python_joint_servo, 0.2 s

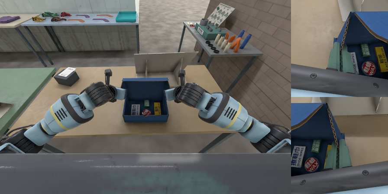R joints 53 36 -57 117 20 -78 47, 518 -132 1002, 74 15 -66, 26 -96 8, 2. L joints 50 33 -52 117 19 -78 44, 521 131 1005, 74 -16 -65, -26 -96 -5, 2. Torso joints 512. Base. Head 0 49. Camera 97 0 1434, 66 0 -75, 0 -100 0
right.servo_j([0.933, 0.621, -0.995, 2.050, 0.341, -1.356, 0.826])
right.gripper.move(0.002)
left.servo_j([0.870, 0.584, -0.905, 2.045, 0.330, -1.358, 0.767])
left.gripper.move(0.002)
torso.move(0.512)
base.move(0.000, 0.000, 0.000)
head.move(-0.002, 0.851)

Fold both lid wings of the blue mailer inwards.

right.servo_j([0.862, 0.497, -1.010, 2.049, 0.073, -1.516, 1.056])
right.gripper.move(0.000)
left.servo_j([0.805, 0.460, -0.925, 2.046, 0.066, -1.509, 0.995])
left.gripper.move(0.000)
head.move(-0.001, 0.850)
